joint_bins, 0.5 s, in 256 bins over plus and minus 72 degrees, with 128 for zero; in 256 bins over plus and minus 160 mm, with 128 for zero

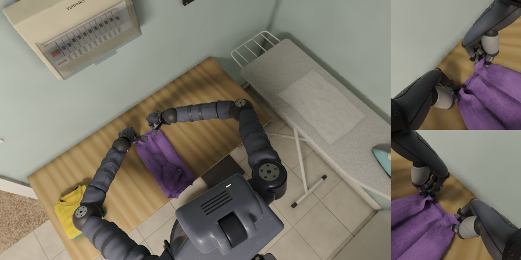R joints 68 31 -93 79 53 -42 49, 618 -92 17, -9 12 -99, 96 28 -5, 0, tips 14 39 124, 22 52 126, 4 51 125, -12 47 122, -28 49 110. L joints 69 20 -94 71 58 -41 42, 625 20 17, -10 -10 -99, -92 40 5, 0, tips 14 -40 124, 22 -52 126, 4 -52 126, -13 -47 122, -28 -49 109. Torso joints 742. Base. Camera 80 71 1266, 30 -24 -92, -62 -79 0

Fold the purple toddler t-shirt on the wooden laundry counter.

134 139 129 155 111 117 146 1 126 117 135 129 134 132 128 131 130 128 128 128 128 128 128 134 140 131 157 109 117 148 0 126 139 136 129 122 132 127 125 130 128 128 128 128 128 128 128 128 128 128
